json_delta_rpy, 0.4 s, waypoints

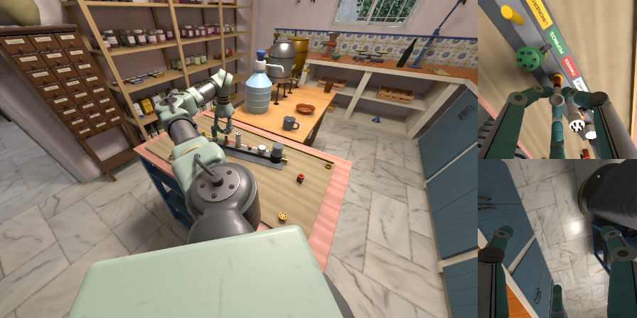R 396 -380 268, 0 0 -100, 0 100 0, 142, tips 0 -82 147, 71 41 147, -71 41 147. L 95 782 128, 0 0 -100, 55 83 0, 18, tips 0 16 146, 15 -9 146, -14 -9 146. Base. Head 80 43. Camera 37 83 579, 13 72 -68, 98 -18 0

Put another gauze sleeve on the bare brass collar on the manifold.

{"right": {"position": {"x": -0.1, "y": -0.2, "z": -0.4}, "rotation": {"roll": 0.1, "pitch": -0.1, "yaw": 0.0}}, "left": {"position": {"x": 0.0, "y": 0.0, "z": -25.0}, "grip": 0.02, "thumb": {"thumb_x": 0.0, "thumb_y": -7.5, "thumb_z": -2.8}, "index": {"index_x": -10.0, "index_y": 6.1, "index_z": -5.1}, "middle": {"middle_x": 9.9, "middle_y": 5.0, "middle_z": -4.9}}, "base": {"forward": -0.3, "left": 0.3, "turn_left": 0.0}}
